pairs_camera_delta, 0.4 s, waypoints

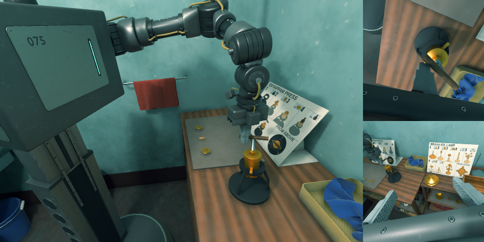R -74 107 -60, 81 16 56, 50 31 -81, 110. L 210 60 566, 9 88 47, 98 -16 11, 0. Base. Camera 586, -8 -88 -48

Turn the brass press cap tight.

R: position x=+0 y=+0 z=+0 rotation rx=+0.0 ry=+0.0 rz=+0.0 | L: position x=+33 y=-23 z=+37 rotation rx=-0.6 ry=-9.5 rz=-4.7 | base forward=+0 left=+0 turn_left=+0.0
